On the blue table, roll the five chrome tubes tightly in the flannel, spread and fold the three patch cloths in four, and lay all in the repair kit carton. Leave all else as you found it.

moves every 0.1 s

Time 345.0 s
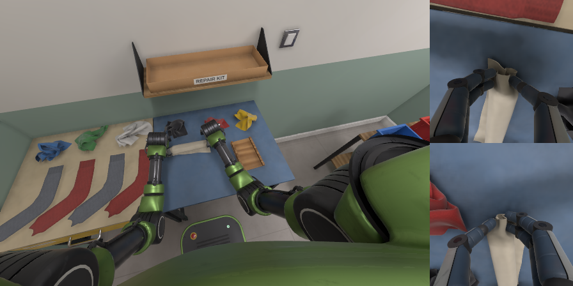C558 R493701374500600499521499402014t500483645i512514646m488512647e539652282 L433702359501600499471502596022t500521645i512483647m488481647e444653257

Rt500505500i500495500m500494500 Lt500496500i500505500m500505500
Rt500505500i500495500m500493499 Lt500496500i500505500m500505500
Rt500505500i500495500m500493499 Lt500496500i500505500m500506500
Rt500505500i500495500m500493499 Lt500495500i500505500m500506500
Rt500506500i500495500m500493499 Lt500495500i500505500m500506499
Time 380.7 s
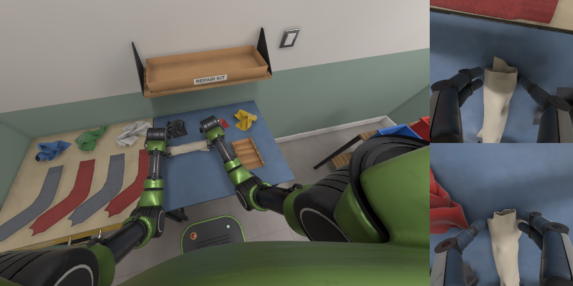C558 R493700376501600494523494403055t500463646i512535647m488536646e537651286 L433700360501600493471507596062t500540645i512461647m488461646e443652261

R500505499
hold
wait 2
Rt500504500i500496500m500496500 Lt500496500i500504500m500504500
Rt500505500i500495500m500495500 Lt500495500i500505500m500505500
Rt500505500i500495500 Lt500495500i500505500
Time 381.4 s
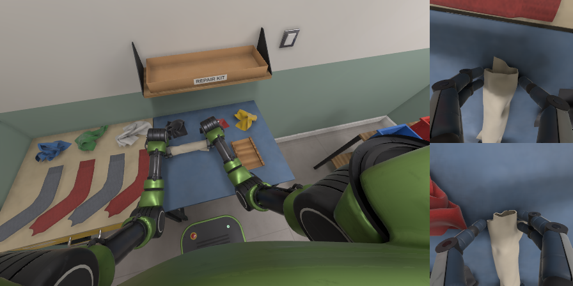C558 R493701375501600494523494403051t500466646i512533647m488534646e537651286 L433701360501600493471507596057t500538645i512463647m488463646e443652261

Rt500505500i500495500m500495500 Lt500495500i500505500m500505500
Rt500505500i500495500m500495500 Lt500495500i500505500m500505500
Rt500505500i500495500 Lt500495500i500505500m500505500
Rt500505500i500495500m500495500 Lt500495500i500505500m500505500
Rt500505500i500495500m500495500 Lt500495500i500505500m500505500
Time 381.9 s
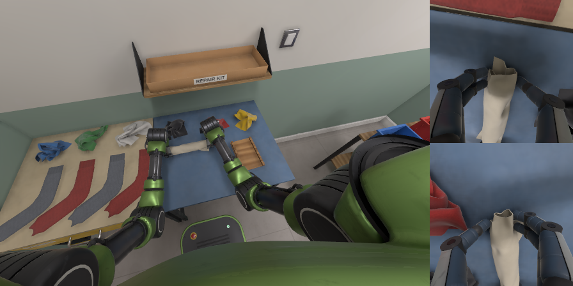C558 R493701375501600494523494403037t500473646i512526647m488527646e537651286 L433701360501600493471507596044t500531646i512470647m488470646e443652261

Rt500505500i500495500 Lt500495500i500505500m500505500
Rt500505500i500495500m500495500 Lt500495500i500505500m500505500
Rt500505500i500495500m500495500 Lt500495500i500505500m500505500
Rt500505500i500495500 Lt500495500i500505500m500505500
Rt500505500i500494500m500495500 Lt500495500i500505500m500505500
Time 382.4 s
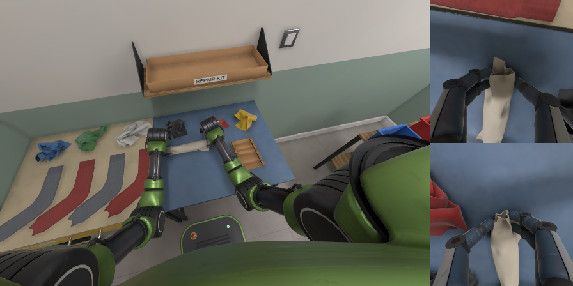C558 R493701375501600494523494403023t500480646i512519647m488521646e537651286 L433701360501600493471507596030t500523646i512477647m488476647e443652261

Rt500505500i500494500m500495500 Lt500495500i500505500m500505500
Rt500505500i500494500m500495500 Lt500495500i500505500m500505500
Rt500505500i500494500m500495500 Lt500495500i500505500m500505500
Rt500506500i500494500m500495500 Lt500495500i500505500m500505500
Rt500506500i500494500m500494500 Lt500495500i500505500m500505500
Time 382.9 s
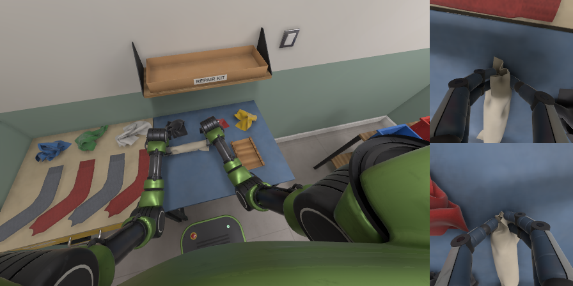C558 R493701376501600494523494403010t500487646i512511647m488516647e537651286 L433701360501600493471507596016t500516646i512484647m488483647e443652261

Rt500506500i500494500m500494500 Lt500495500i500505500m500505500
Rt500506499i500493499m500493499 Lt500495500i500506500m500506500
Rt500507499i500493499m500493499 Lt500494500i500506500m500506500
Rt500505499i500493499m500492499 Lt500494500i500506500m500506500
Rt500502499 Lt500494500i500506500m500507500
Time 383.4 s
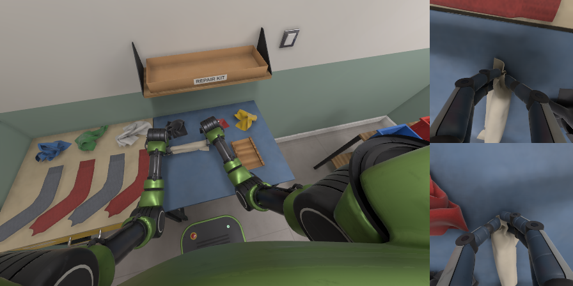C558 R493701376501600494523494403001t500491647i512505647m488512648e537651286 L433701360501600493471507596004t500510646i512491647m488488647e443652261

Rt500512495i500491496m500490496 Lt500494499i500506499m500507499
Rt500522489i500484492m500483492 Lt500493499i500507499m500508499
Rt500529483i500479488m500477488 Lt500497499i500504499m500504498
Rm500478489 Lt500487494i500510496m500512495
Lt500478487i500517491m500520490
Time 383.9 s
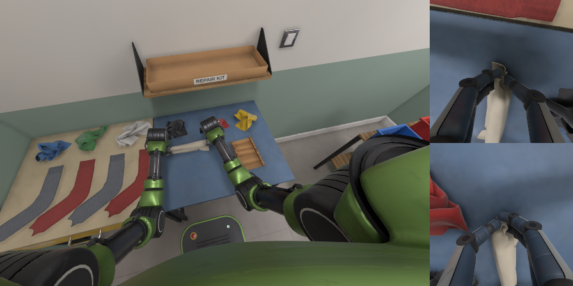C558 R493701376501600494523494403000t500493646i512503647m488510647e537651286 L433701360502600493471507596000t500508647i512494648m488490648e443652261

Ri500481489 Lt500472482i500523487m500525487
Lt500473483i500522488m500524488
hold
Lt500474484
hold
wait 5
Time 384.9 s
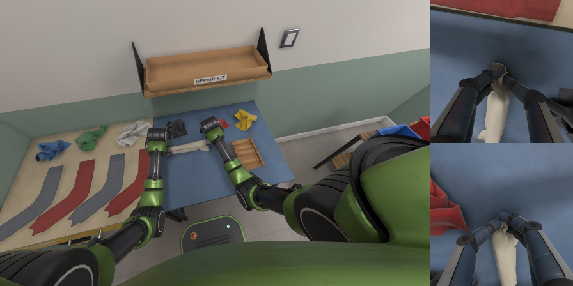C558 R493701376501600494523494403000t500493646i512502646m488510647e537651286 L433701360502600493472507596000t500506646i512495647m488491647e443652261

hold
hold
hold
hold
hold
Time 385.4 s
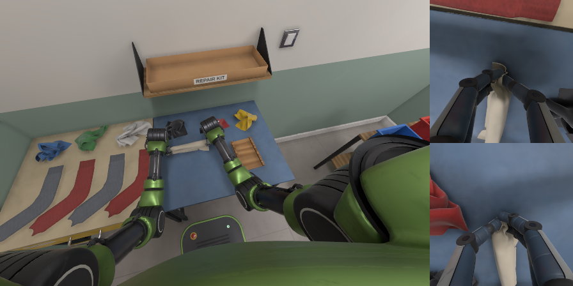C558 R493701376501600494523494403000t500493646i512502646m488510647e537651286 L433701360502600493472507596000t500506646i512495647m488491647e443652261

hold
hold
hold
hold
hold
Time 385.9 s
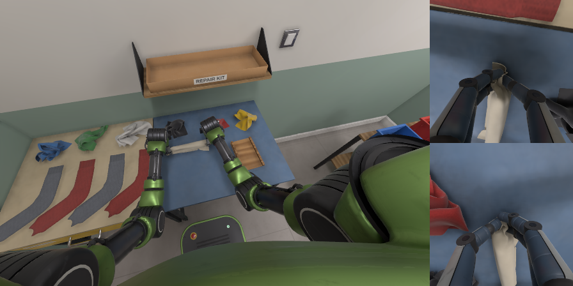C558 R493701376501600494523494403000t500493646i512502646m488510647e537651286 L433701360502600493471507596000t500506646i512495647m488491647e443652261

hold
hold
R501498500 L499498500
R500496500 L499496500
R500492500 L499492500
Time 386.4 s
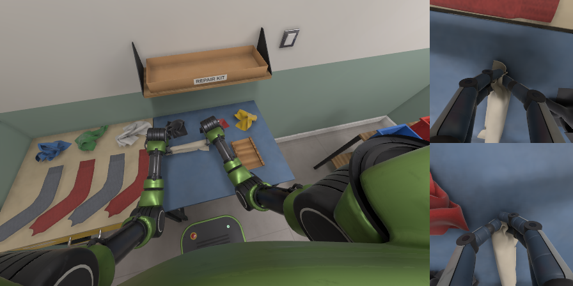C558 R493701376501600494523494403000t500493646i512502646m488510647e537651286 L433701360502600493471507596000t500506646i512495647m488492647e443652262

R500489500 L500490500
R500486501 L500487500
R500485501 L500486500
R500485501 L500485501
R500486501 L500486501
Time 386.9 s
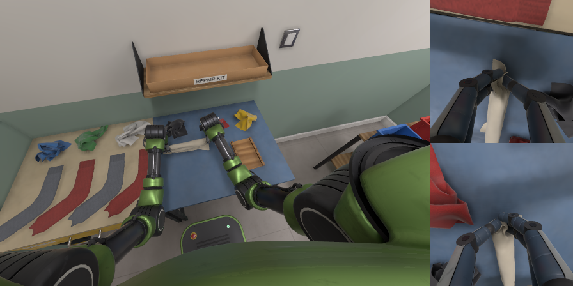C558 R493695376501600494523494403000t500493646i512502646m488509647e536650287 L433695361501600493471507596000t500506646i512495647m488492647e443651262

R500489500 L500488501
R500492500 L500491500
R500495499
hold
hold
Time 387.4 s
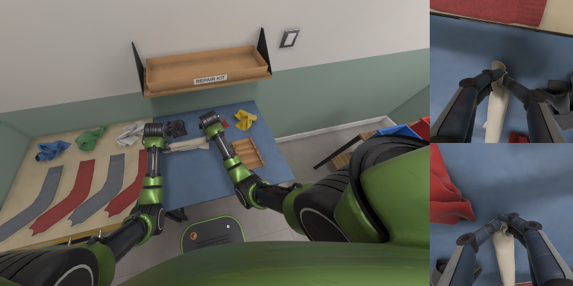C558 R492692376501600494523494403000t500493646i512502646m488509647e536650287 L433693361501600493471507596000t500506646i512495647m488492647e443651263

hold
hold
hold
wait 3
R501499499500501500500
hold
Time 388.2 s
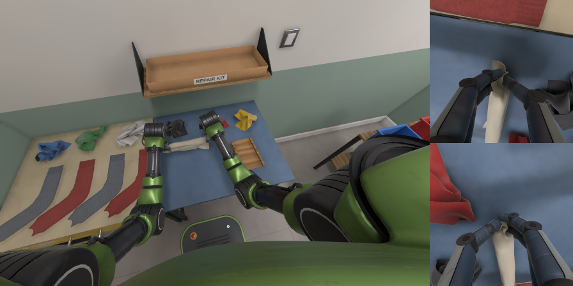C558 R493693376501600494522493403000t500493646i512502646m488509647e536650287 L433693361501600493471507596000t500506646i512495647m488492647e443651263

hold
R500499500500500500500
hold
hold
hold
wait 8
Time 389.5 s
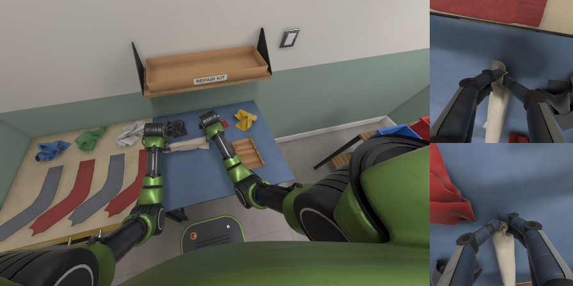C558 R492693376501600493522493403000t500493646i512502646m488509647e536650288 L433693361501600493471507596000t500506646i512495647m488492647e443651263

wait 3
R500495500 L500495501
R500491502 L500491503
R499485505 L499485506
R499481506 L498481506
R498476507 L498476506
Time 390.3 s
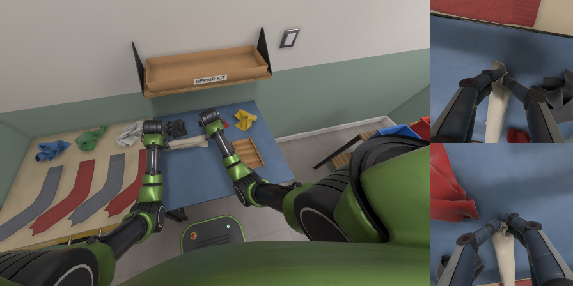C558 R492690378501600493522493403000t500493646i512502646m488509647e535649289 L433690363501600493471507596000t500506646i512495647m488492647e443650265

R499473506 L499473506
R499473504 L499473504
R500474502 L499474503
R500479501 L499479501
R500484500 L500484500
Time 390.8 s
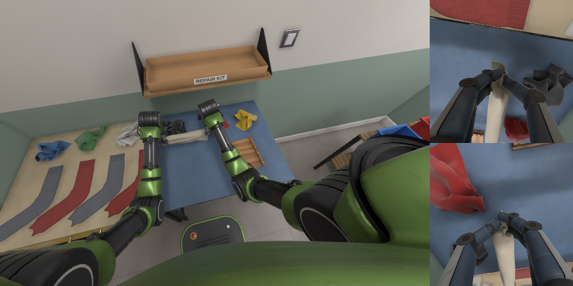C558 R492678380501600494522494403000t500493646i512502646m488509647e533647293 L432678365501600493471507596000t500506646i512495647m488492647e442648270

L500490499
R500495499
hold
hold
hold
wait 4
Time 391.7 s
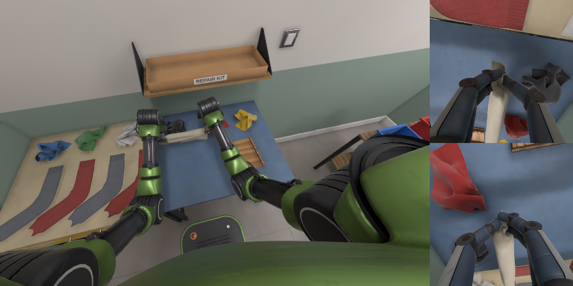C558 R492676380501600494522493403000t500493646i512502646m488509647e533647294 L432676365501600493471507596000t500506646i512495647m488492647e442648271

R500502499 L501503499
R501507498 L501507499
R501513497 L501513497
R501518495 L501518494
R502521492 L502521491
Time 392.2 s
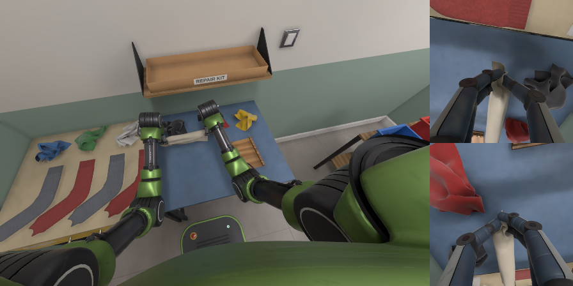C558 R492680380502600493522493403000t500493646i512502646m488509647e534647292 L432680364501600493471507596000t500506646i512495647m488492647e442649269

R503522489 L503522489
R504522486 L504521486
R504520484 L504520483
R505519481 L505519481
R505517480 L505518480
